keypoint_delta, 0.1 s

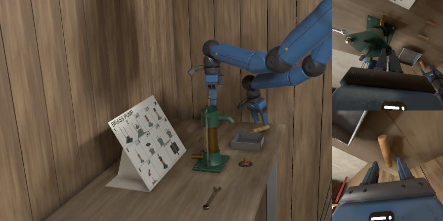R 435 649 1979, 29 94 19, -56 0 83, 52. L 170 457 1686, 0 100 0, 23 0 97, 12. Base. Camera 1497, -2 27 96, 100 6 0

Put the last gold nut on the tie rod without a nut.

R500500500 L499501499520501508482501493 B500500500
